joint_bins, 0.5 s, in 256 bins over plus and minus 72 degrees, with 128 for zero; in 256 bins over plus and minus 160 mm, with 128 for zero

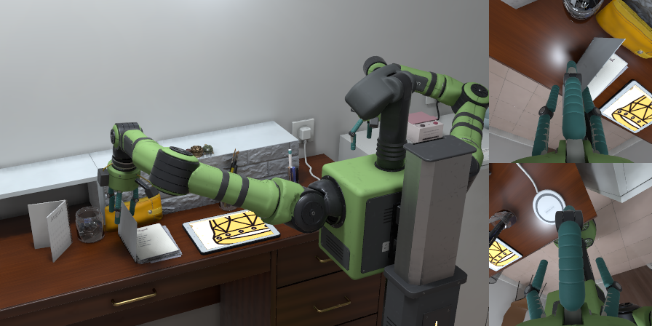R joints 112 50 -83 112 -67 106 -114, 400 -192 196, 0 0 -100, 0 -100 0, 102. L joints -16 115 8 86 -72 74 -117, 445 537 126, 15 12 -98, 87 -48 8, 47. Torso joints 536. Camera -1083 866 993, 82 -37 -43, -41 -91 -1

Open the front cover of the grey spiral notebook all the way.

128 128 128 128 128 128 128 255 129 102 130 95 143 128 89 117 128
